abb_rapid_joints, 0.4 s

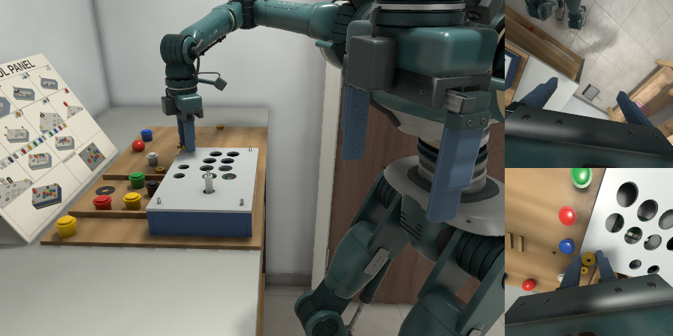R joints 104 62 -114 111 -87 77 -142, 423 -292 82, 0 0 -100, -16 99 0, 29. L joints 107 71 -80 124 -70 109 -123, 335 290 256, 0 0 -100, 0 100 0, 110. Torso joints 407. Base. Camera 546 537 401, -29 -86 -42, -95 32 -1
T_ROB_R: MoveAbsJ [104.2,61.9,-113.6,110.7,-87.5,77.3,-142.1], vmax, fine, tool0;
T_ROB_R: g_MoveTo 29.2;
T_ROB_L: MoveAbsJ [107.4,70.7,-79.8,123.6,-69.7,108.5,-123.3], vmax, fine, tool0;
T_ROB_L: g_MoveTo 110.0;
Set_torso [407.4];
Set_base [0.0,0.0,0.0];

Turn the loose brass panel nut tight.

T_ROB_R: MoveAbsJ [103.6,61.9,-112.9,110.7,-87.7,77.6,-153.3], vmax, fine, tool0;
